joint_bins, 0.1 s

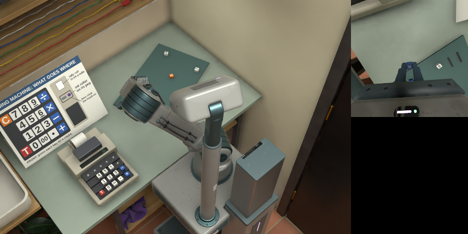R joints -65 35 -66 133 50 43 62, 415 60 90, 1 0 -100, 98 -17 1, 17. Torso joints 539. Base. Camera -530 623 1674, 45 -35 -82, -65 -76 -3

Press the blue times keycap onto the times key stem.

111 125 126 129 124 129 139 20 128 128 128 128
